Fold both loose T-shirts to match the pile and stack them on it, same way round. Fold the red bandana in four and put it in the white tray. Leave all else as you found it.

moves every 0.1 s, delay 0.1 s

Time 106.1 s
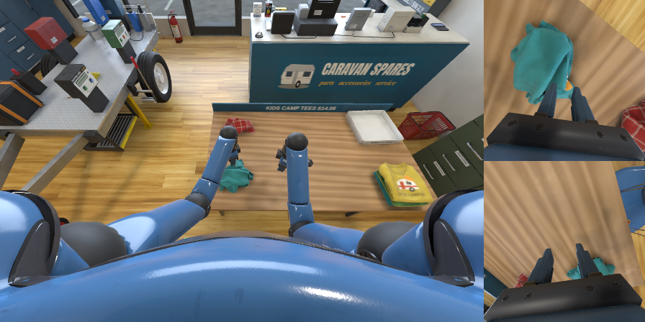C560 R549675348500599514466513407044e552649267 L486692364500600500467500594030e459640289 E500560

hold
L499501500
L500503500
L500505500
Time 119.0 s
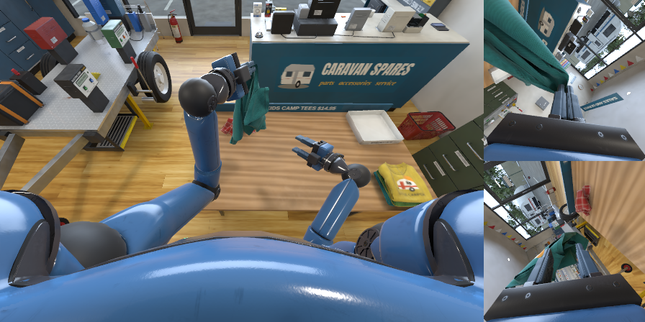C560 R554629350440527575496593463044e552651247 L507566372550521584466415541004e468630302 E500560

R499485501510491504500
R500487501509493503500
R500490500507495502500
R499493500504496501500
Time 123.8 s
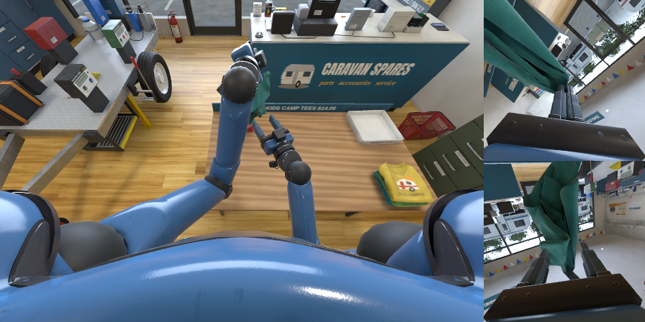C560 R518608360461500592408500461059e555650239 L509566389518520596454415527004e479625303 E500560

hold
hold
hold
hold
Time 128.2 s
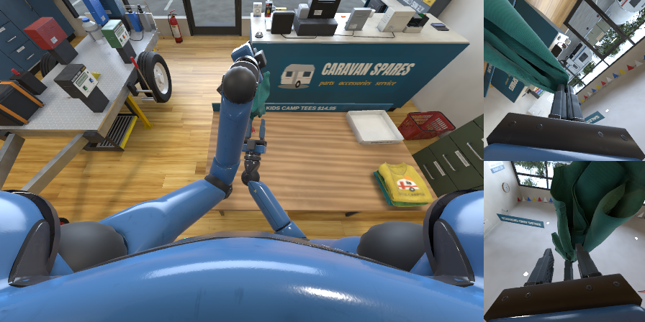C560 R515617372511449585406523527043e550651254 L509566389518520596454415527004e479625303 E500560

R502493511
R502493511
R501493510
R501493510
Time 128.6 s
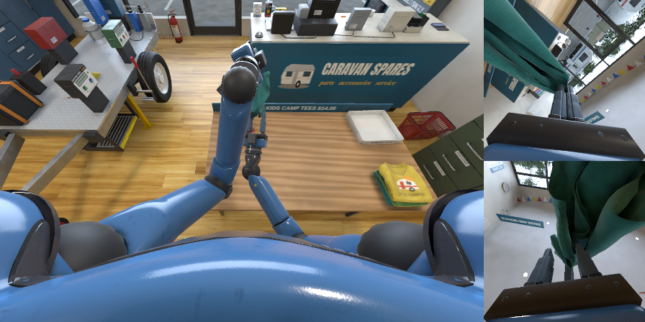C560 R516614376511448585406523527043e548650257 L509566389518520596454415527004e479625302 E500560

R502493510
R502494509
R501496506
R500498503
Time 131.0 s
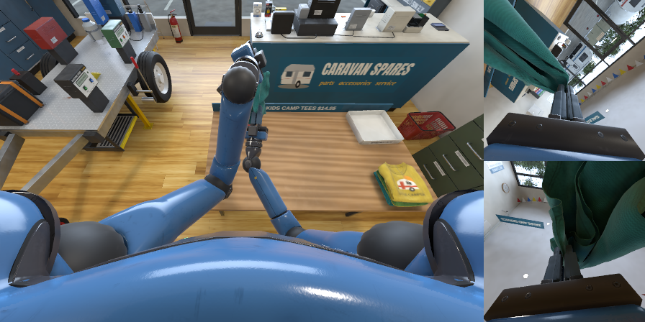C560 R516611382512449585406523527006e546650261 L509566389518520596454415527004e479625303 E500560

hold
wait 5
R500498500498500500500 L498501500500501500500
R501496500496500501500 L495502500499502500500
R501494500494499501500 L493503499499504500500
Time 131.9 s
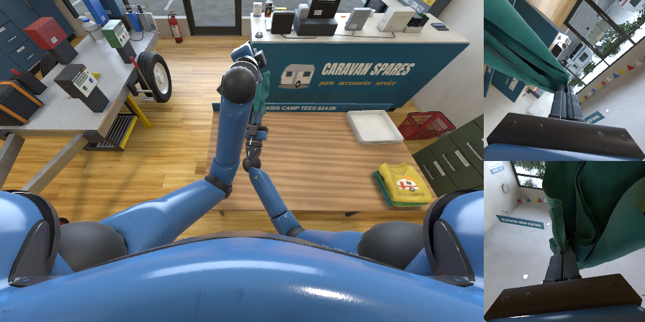C560 R516610382512450586406523526006e546650261 L509566389519520596455415527004e479626303 E500560

R501492500492499502500 L491504499499505500500
R501490500490498503500 L489506499499506500500
R501488500488498503500 L488508499499508500500
R502487499487498503500 L487509499499508500500
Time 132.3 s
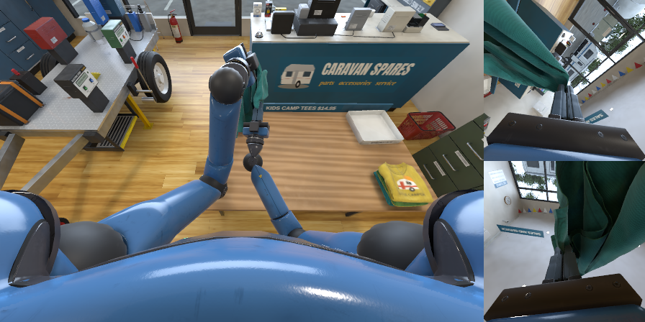C560 R517607382512461591405522522006e547650260 L505568389526522594457416532004e474627303 E500560

R502487500487497503500 L487510500499508500500
R503487500487497503500 L487511499499508500500
R504486500487497503500 L487513499499508501500
R504485500489494503500 L487514499499508501500
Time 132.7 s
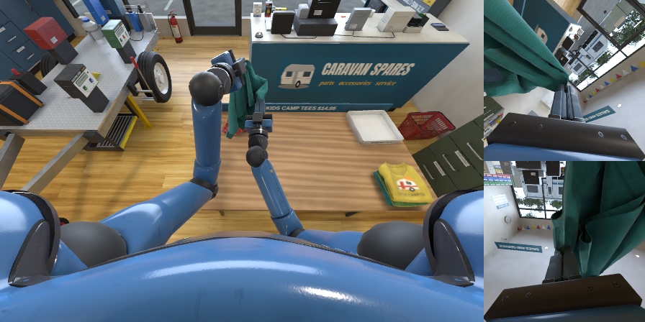C560 R518601382510480597403521514006e546650262 L500573389537524590461416538004e465631303 E500560

R504484500491491504500 L487515499499508500500
R505483499491490504500 L488515499499508500500
R505482499491490504500 L488517499499508501500
R506481500492490504500 L488518499499508501500
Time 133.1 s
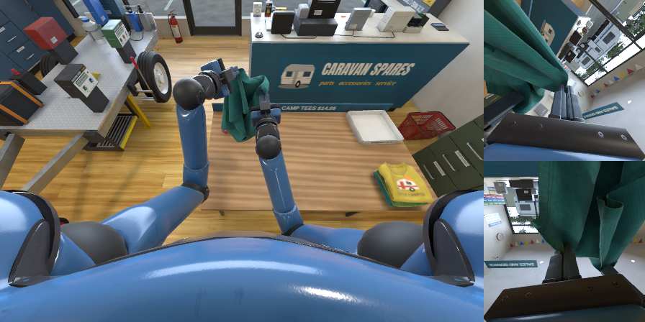C560 R520595382499495600401517500006e545649267 L494580388548525584467417544004e457634301 E500560

R506482500492490504500 L488519499499508501500
R505484499493491503500 L489517500499507500500
R505486499494492503500 L491514500499506500500
R504489499496494502500 L493510499500504501500
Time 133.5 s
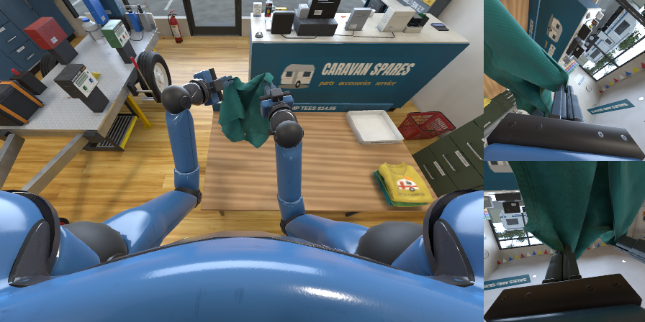C560 R523587382484506599402511483006e545646276 L489588388557527578473417549004e450637297 E500560

R503492499497496501500 L496507499500503501500
R502496499 L498503499
hold
hold
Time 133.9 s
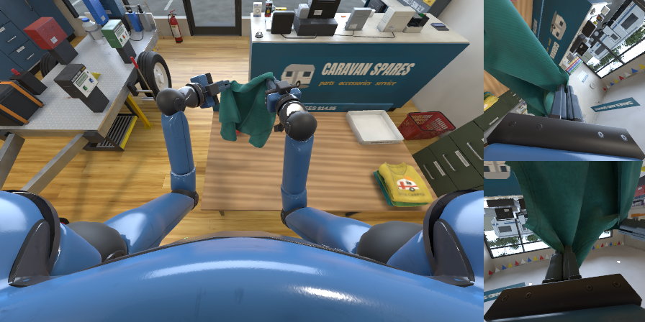C560 R524583381478511597403508477006e546644282 L487591388560528575476417550004e448638296 E500560

hold
hold
L500500500500500500513
hold
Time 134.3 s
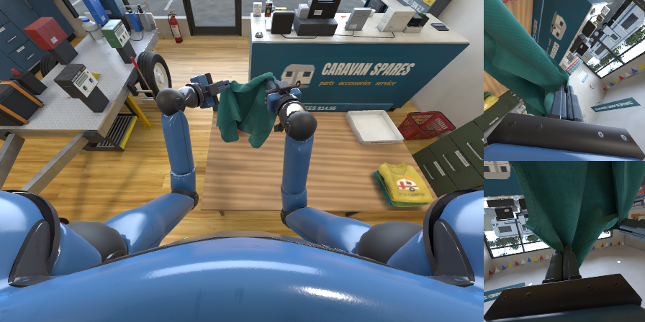C560 R524583381478511597403508477006e546644282 L487591388560528575476417550004e448638296 E500560

hold
L500499499
hold
hold
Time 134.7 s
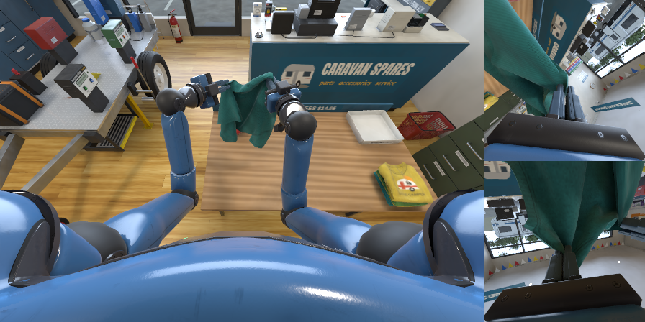C560 R524583381478511597403508477006e546644282 L487591388560528575476417550015e448638296 E500560

L500500500500500500517
hold
hold
hold
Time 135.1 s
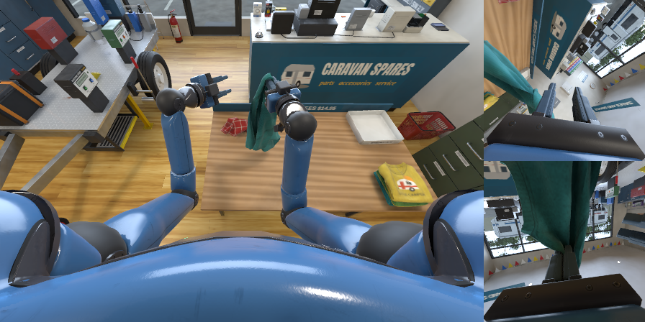C560 R524584381478511597403508477006e546644282 L487591388560528575476417550034e448638296 E500560

hold
hold
hold
hold
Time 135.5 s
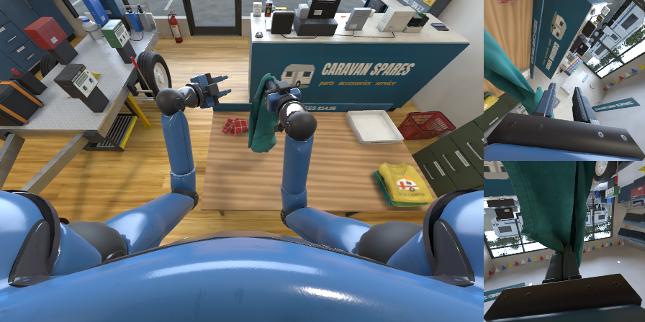C560 R524583381478511597403508477006e546644282 L487591388560528575476417550034e448638296 E500560

R500498500500499501500 L497499497
R500496500 L492499494501501500500
R500494500499498500500 L487499491502502501500
R500492500498497500500 L483500488503503502511
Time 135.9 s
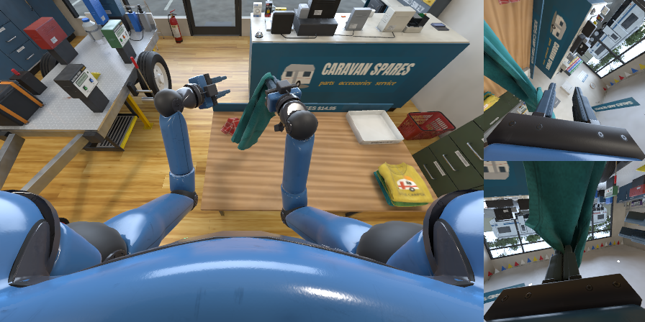C560 R524583381477511597403507476006e546644283 L485591387561527575476417550034e447639295 E500560

R500490500497496501500 L480501483504504502500
R500489500497496501500 L478504480504504502500
R500488499497496501500 L479507479504504502500
R500487498496495501500 L482512478504504502500
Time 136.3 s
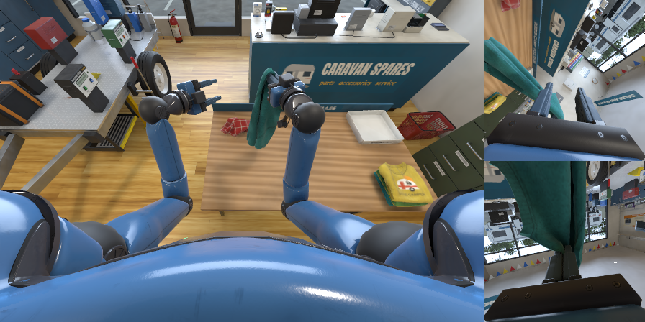C560 R524579382471514595405505470006e547641289 L476592380564525573481413546045e442641290 E500560

R500487498496495501500 L487516478507505503500
R501487498497495500500 L491519478509506503500
R500488497497495500500 L495522479509505502500
R500488497498496500500 L497524480509505502500
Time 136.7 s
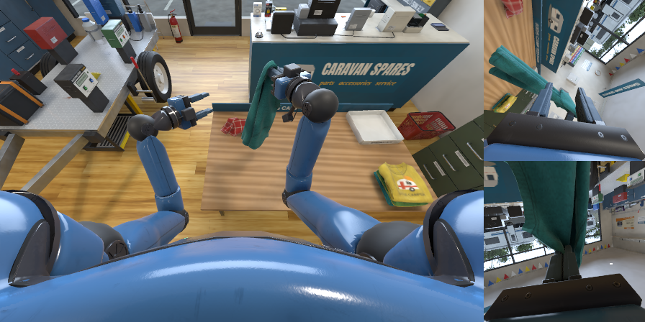C560 R524573381464519592407502463006e548636297 L470598370568521570488408538045e440646277 E500560

R500488497498496500500 L499524480509505503500
R500489496497496500500 L499524481508504502500
R501490497498496500500 L500521484507504502500
R500492498499497500500 L500518487505503502500
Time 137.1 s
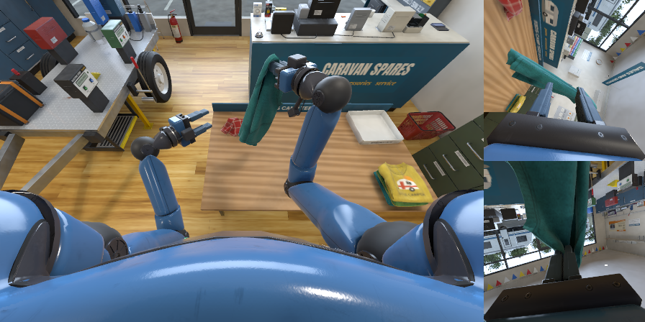C560 R524568380459522588409501458006e550632304 L469609362572514568493404526045e442650261 E500560

R500495498499498500500 L500514490504502501500
R500496498 L500510493503502500500
R500497499
L500501499
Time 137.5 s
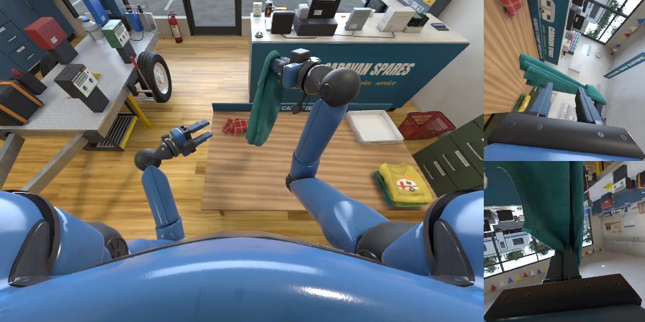C560 R524566379456524587411500455006e551629307 L469615357574510566496402520045e444651253 E500560

hold
hold
hold
hold
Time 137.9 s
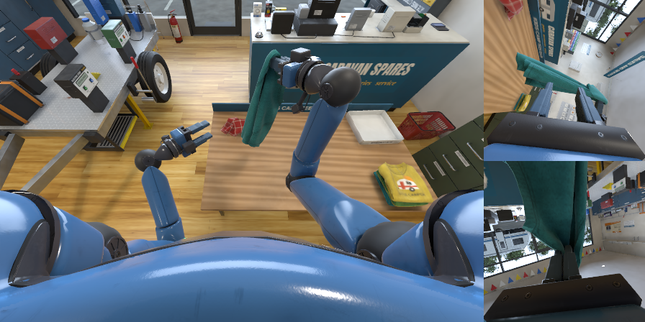C560 R524566379456524587411500455006e551629308 L469616357575510566496402520045e444651252 E500560

hold
hold
hold
hold
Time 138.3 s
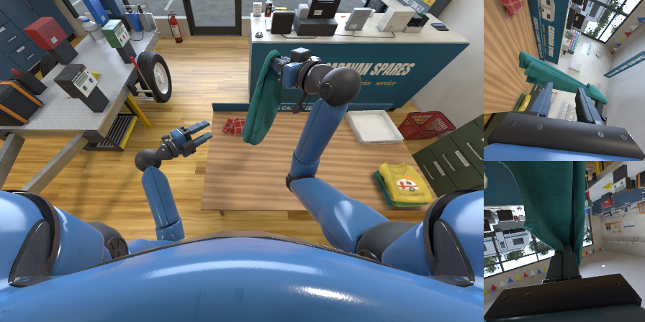C560 R524566379456524587411500455006e551629308 L469616357575510566496402520045e444651252 E500560

hold
hold
hold
hold
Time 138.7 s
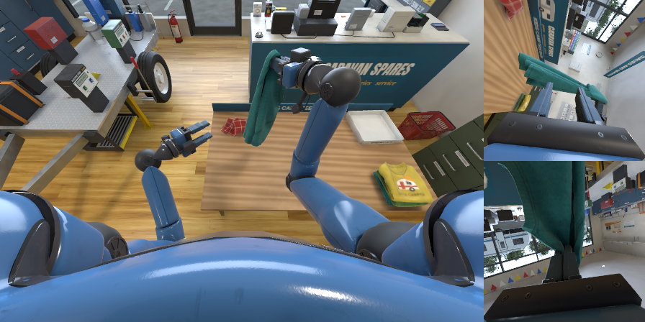C560 R524566379456524587411500455006e551629308 L469616357575510566496402520045e444651252 E500560

hold
hold
hold
hold
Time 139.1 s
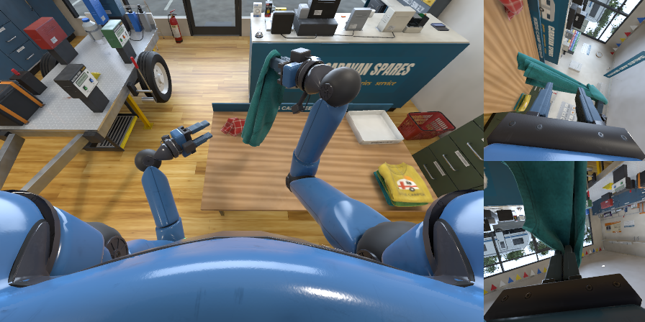C560 R524566379456524587411500455006e551629308 L469616357575510566496402520045e444651252 E500560

R500499500498500502500
R500499500497501505500
R501500501496503507500
R501500501495504508500
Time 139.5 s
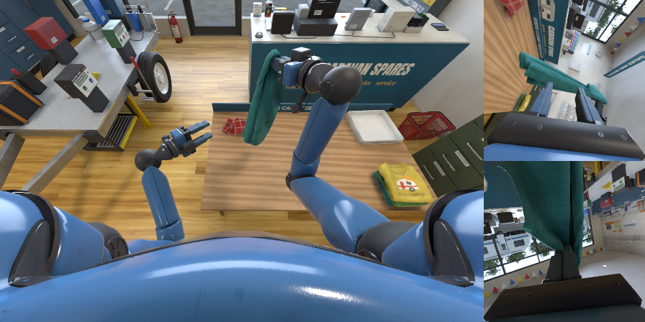C560 R524566379456524586410494456006e551629308 L469616357575510566496402520045e444651252 E500560

R501499501493505510500
R500499501492506513500
R500499501491507514500
R501500501491507513500
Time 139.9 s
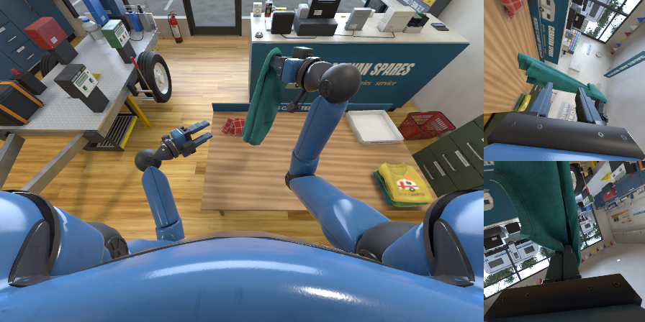C560 R525566380458526587410478464006e550628309 L469616357575510566496402520045e444651252 E500560

R501499501492507513500
R501499501492507513500
R501499501491506513500
R501500502491506513500
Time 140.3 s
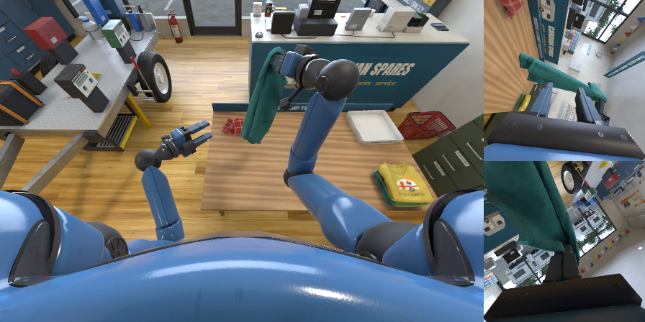C560 R525566380463530588414453479006e548625312 L469616357575510566496402520045e444651252 E500560

R501500502491507513500
R500500501491507513500
R500500500492507513500
R500499501492507513500
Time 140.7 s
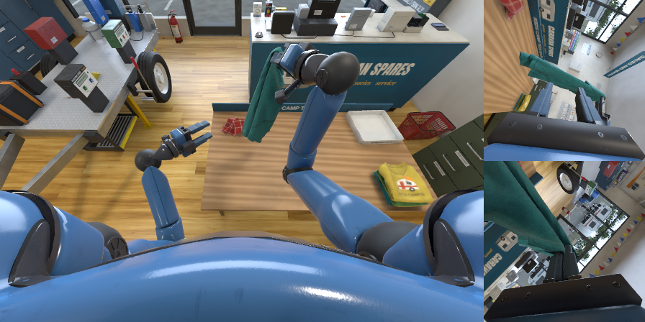C560 R525566381465534587423437493006e547624313 L469616357575510566496402520045e444651252 E500560

R500499501492506514500
R501499501492507514500
R502500501493508513500
R501500501493508513500
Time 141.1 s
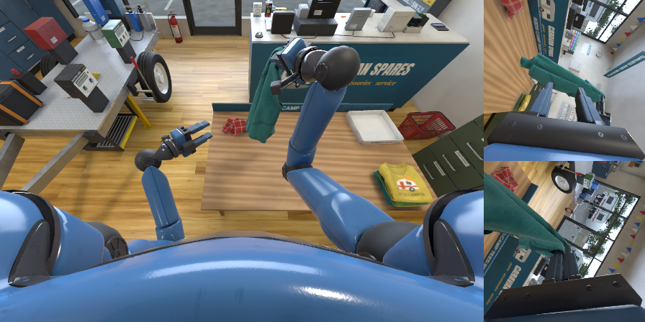C560 R526566381466538586438422509006e547622315 L469616357575510566496402520045e444651252 E500560

R500500501493508513500
R500499501493509513500
R501499501494509513500
R501499501494509513500
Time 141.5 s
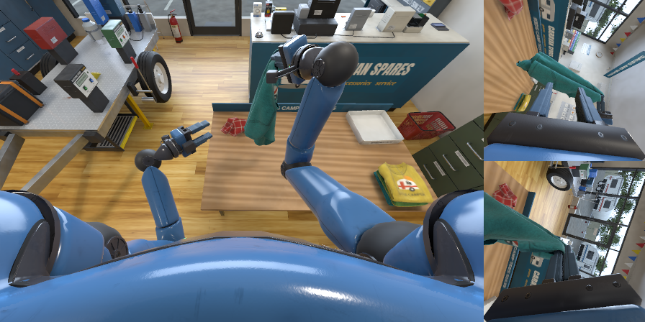C560 R526566382470540586457413525006e545620316 L469616357575510566496402520045e444651252 E500560

R501499501493509513500
R501499501493508513500
R501500501494508513500
R501500501494509513500
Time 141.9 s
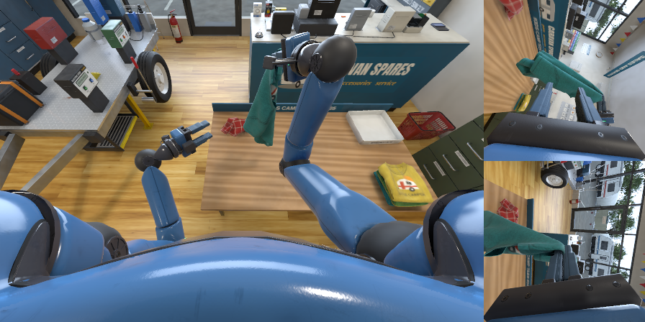C560 R526566383473543586479410538006e544619318 L469616357575510566496402520045e444651252 E500560

R501500501493509513500
R500499501493509513500
R500499501494509513500
R500500501494508513500
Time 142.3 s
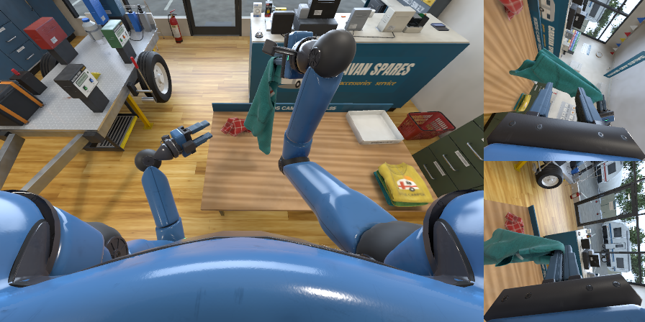C560 R527566383475547585503413549006e543617319 L469616357575510566496402520045e444651252 E500560

R500501501495507512500
R501500502496506509500
R500500501498503505500
hold
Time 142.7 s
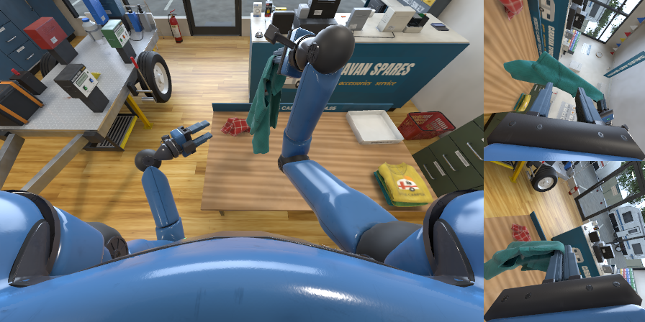C560 R527566384477549584523419554006e543616320 L469616357575510566496402520045e444651252 E500560

hold
R500499499500500500500
hold
hold
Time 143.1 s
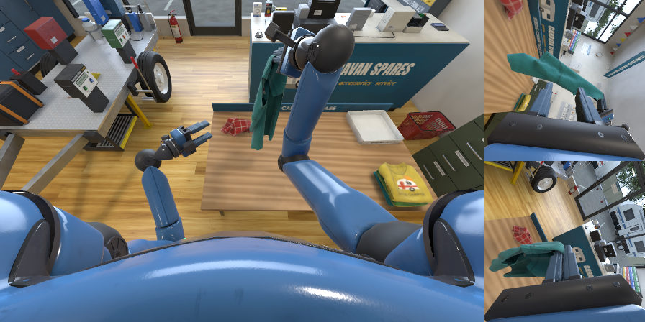C560 R527566384476549584525420554006e543616320 L469616357575510566496402520045e444651252 E500560

hold
hold
hold
hold
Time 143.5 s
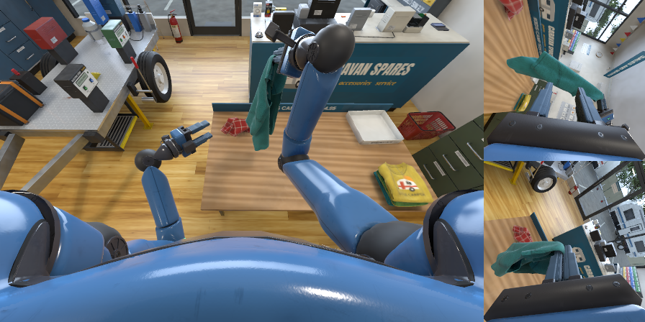C560 R527566384476549584525420554006e543616320 L469616357575510566496402520045e444651252 E500560

hold
hold
hold
hold
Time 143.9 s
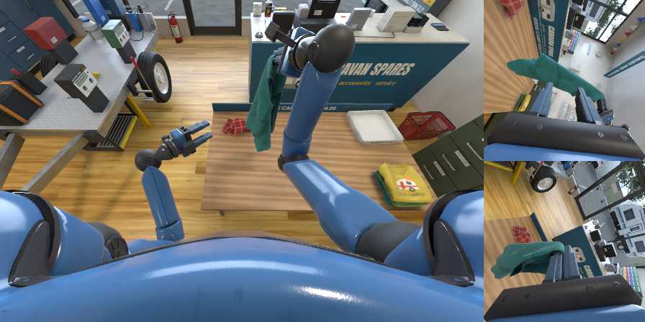C560 R527566384476549584525420554006e543616320 L469616357575510566496402520045e444651252 E500560

hold
hold
hold
hold
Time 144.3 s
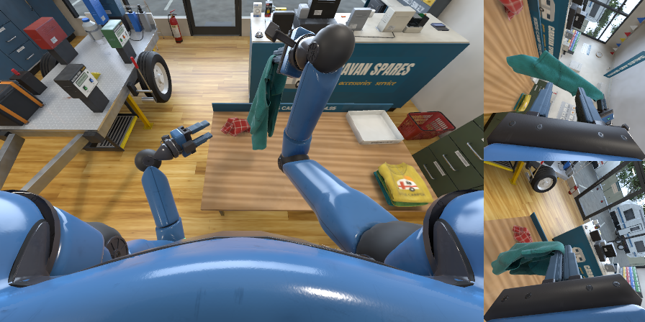C560 R527566384476549584525420554006e543616320 L469616357575510566496402520045e444651252 E500560

hold
hold
R498500501500501501500 L500500500499499499500
R496500501499502502500 L499501500497499497500
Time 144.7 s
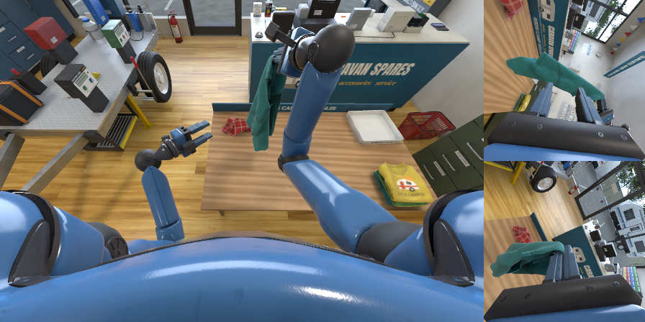C560 R527566384476549584525420554006e543616320 L469616357575510566496402520045e444651252 E500560

R493500501499503504500 L498501500495498494500
R491500502499505505500 L497501500494497492500
R489501503498506506500 L497502500493496491500
R487501503497507508500 L497502500491495489500
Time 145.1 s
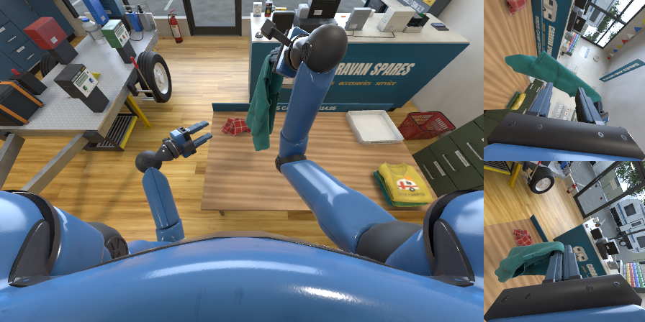C560 R524566385478549584532422554006e540616319 L468616357573509567487404526045e445651251 E500560

R486501503498507508500 L497502500490495488500
R486501503498507508500 L497502500491495489500
R486501503498507508500 L497503500491495489500
R486500503498507508500 L498503500491496488500
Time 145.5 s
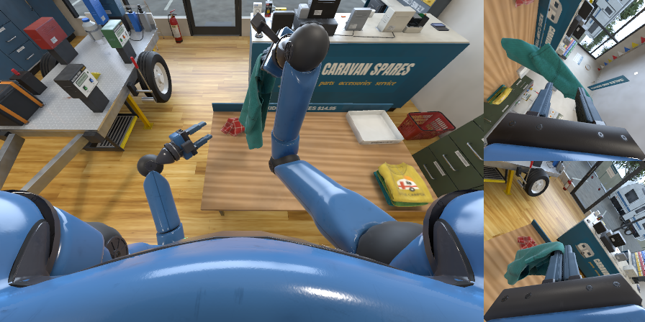C560 R518567387481550585547429552006e534615318 L467617357569507572469413538045e446651247 E500560

R486501503498507508500 L499502501491496488500
R486501503497507508500 L500502501490495489500
R486501503497508508500 L500503501490495489500
R486501503498508508500 L501503501491495488500
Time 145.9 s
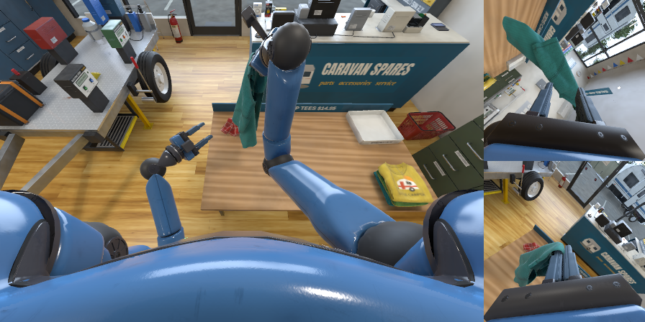C560 R511568388484551584562439549006e527614317 L466619358565506576450428548045e447651243 E500560

R487500503499506507500 L502503502492495488500
R487500502500506506500 L503502502492496487500
R487501502500506506500 L504502502493496487500
R486501503500506507500 L505502502493496487500
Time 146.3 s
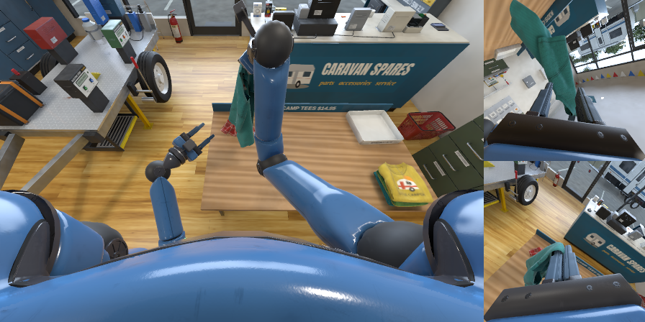C560 R506568390487551585572445543006e523614316 L467620359561504579436443552045e447650241 E500560

R486500503500506507500 L506502502493496487500
R487501502499506507500 L506502502493496487505
R487501502500506507500 L507502502493496486500
R487501502500506506500 L507502503493496486500
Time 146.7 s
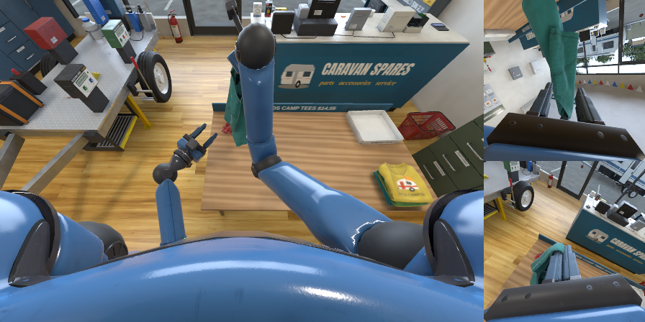C560 R500569391490551586581454537006e519613314 L470621360556501583423463553045e447650238 E500560

R487501502500506506500 L508502503492496487500
R488500502500506506500 L508502502492496487500
R489501502500505506500 L507502502494497489500
R491501502500504505500 L506502502495497491500
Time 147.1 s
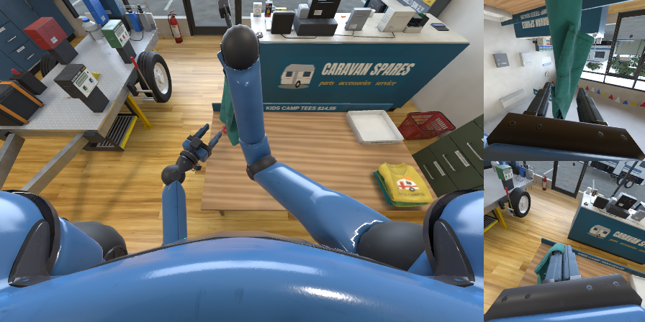C560 R494569392493550586588462529006e515612313 L473622361551500586415486551050e446650236 E500560

R493500501500503503500 L505501501496498493500
R496500500500503502500 L504500501497499495500
R498500500
R499499500500500501500
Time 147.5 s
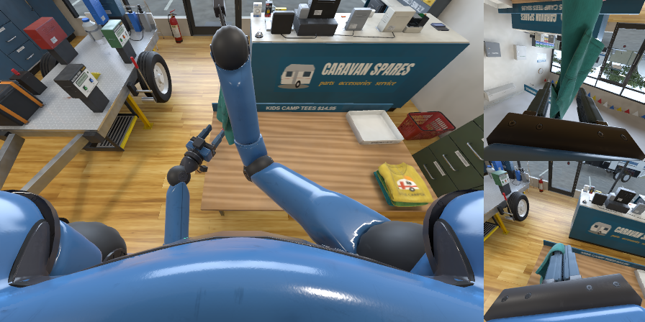C560 R491570393495550587591467524006e513612312 L475623362548500588412499548050e445650235 E500560

R500499500
hold
hold
L500500499
